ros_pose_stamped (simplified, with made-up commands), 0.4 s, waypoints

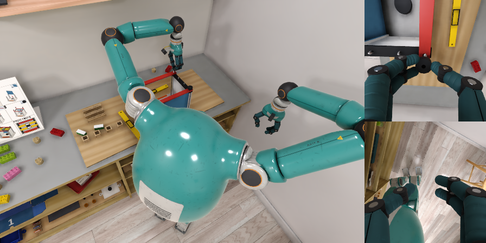R 298 -242 265, 3 1 -100, -6 -100 -1, 31, tips 0 -25 145, 12 23 147, -12 23 147. L 434 308 281, 0 -1 -100, 47 88 -1, 17, tips 0 17 145, 12 -17 146, -12 -18 146. Base. Camera -393 -124 1001, 56 23 -79, 48 -88 8
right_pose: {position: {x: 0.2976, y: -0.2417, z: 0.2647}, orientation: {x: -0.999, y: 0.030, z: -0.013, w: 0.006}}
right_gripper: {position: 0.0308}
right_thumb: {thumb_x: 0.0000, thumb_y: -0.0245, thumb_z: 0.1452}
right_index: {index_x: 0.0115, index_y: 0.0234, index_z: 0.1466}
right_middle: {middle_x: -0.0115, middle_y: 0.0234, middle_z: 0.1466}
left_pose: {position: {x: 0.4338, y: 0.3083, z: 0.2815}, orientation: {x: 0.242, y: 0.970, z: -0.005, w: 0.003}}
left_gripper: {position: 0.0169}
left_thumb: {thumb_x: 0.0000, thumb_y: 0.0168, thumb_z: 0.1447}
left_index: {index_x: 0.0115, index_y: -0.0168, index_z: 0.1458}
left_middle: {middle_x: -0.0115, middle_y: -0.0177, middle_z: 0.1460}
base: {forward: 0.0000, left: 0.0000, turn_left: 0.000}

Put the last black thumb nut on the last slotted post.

right_pose: {position: {x: 0.2976, y: -0.2418, z: 0.2646}, orientation: {x: -0.999, y: 0.031, z: -0.013, w: 0.006}}
right_gripper: {position: 0.0305}
right_thumb: {thumb_x: 0.0000, thumb_y: -0.0238, thumb_z: 0.1452}
right_index: {index_x: 0.0115, index_y: 0.0228, index_z: 0.1463}
right_middle: {middle_x: -0.0115, middle_y: 0.0229, middle_z: 0.1459}
left_pose: {position: {x: 0.4292, y: 0.3129, z: 0.2770}, orientation: {x: 0.242, y: 0.970, z: -0.008, w: 0.006}}
left_gripper: {position: 0.0024}
left_thumb: {thumb_x: 0.0000, thumb_y: 0.0033, thumb_z: 0.1387}
left_index: {index_x: 0.0115, index_y: -0.0058, index_z: 0.1419}
left_middle: {middle_x: -0.0115, middle_y: -0.0054, middle_z: 0.1422}
